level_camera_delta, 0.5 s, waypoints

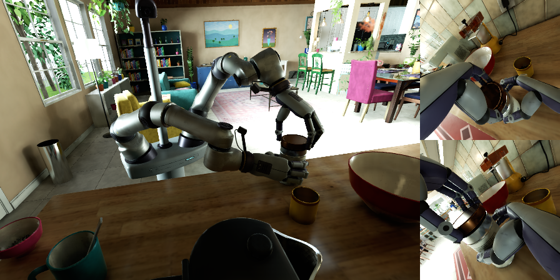R 245 344 563, 73 32 61, 64 1 -77, 69, tips 17 7 137, 26 92 138, 5 93 138, -16 92 134. L 242 269 565, -1 100 0, -74 -1 67, 76, tips 16 -8 137, 27 -99 138, 5 -102 138, -16 -94 134. Camera 415, -2 41 91, 100 5 0

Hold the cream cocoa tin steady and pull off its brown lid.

R500500500500500500486t504559482i497464492m500479495r501492499 L500474500500501500485t505443482i497537494m500521497r500505500
